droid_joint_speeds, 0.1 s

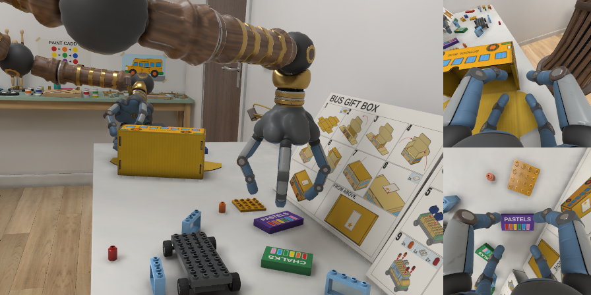R joints 55 73 -89 72 73 -86 59, 771 -477 82, 0 0 -100, 76 -65 0, 97, tips 0 -58 179, 59 0 179, 0 58 179, -58 0 179. L joints 41 55 -83 71 114 -90 31, 635 81 82, -46 -73 -50, -83 17 52, 63, tips 0 41 179, 41 0 179, 0 -41 179, -41 0 179. Torso joints 322. Base. Camera 191 -1131 371, 53 82 -23, 84 -53 6

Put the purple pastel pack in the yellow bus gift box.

[0.00, 0.00, 0.00, -0.01, 0.01, -0.01, 0.00, 0.50, 0.000, 0.000, 0.000, 0.000, 0.000, 0.000, 0.000, 0.000, 0.000, 0.000, 0.000, 0.000, 0.05, -0.06, -0.05, -0.02, 0.13, 0.11, 0.12, 0.68, 0.000, 0.000, 0.000, 0.000, 0.000, 0.000, 0.000, 0.000, 0.000, 0.000, 0.000, 0.000, -0.006, 0.000, 0.000, 0.00]
